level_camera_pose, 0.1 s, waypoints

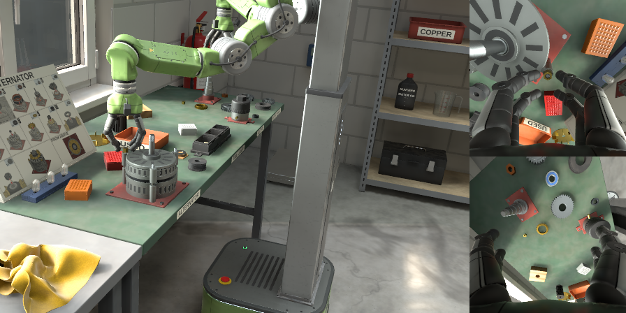R -28 372 2197, 0 100 0, 68 0 -73, 126, tips 19 -83 141, 18 82 142, -18 83 142, -18 -83 141. L -265 500 1342, 0 100 0, -97 0 -24, 23, tips 18 20 147, 18 -20 147, -18 -19 147, -18 19 147. Base. Camera 614, 3 36 93, 100 -8 0
R493593799500600500568500427126t500500500i500500500m500500500r500500500 L434625585500600500403500476023t500500500i500500500m500500500r500500500 B500500500

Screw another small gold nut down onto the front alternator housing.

Rt500499500m500501500r500499500 L434619585r500501500 B500499500
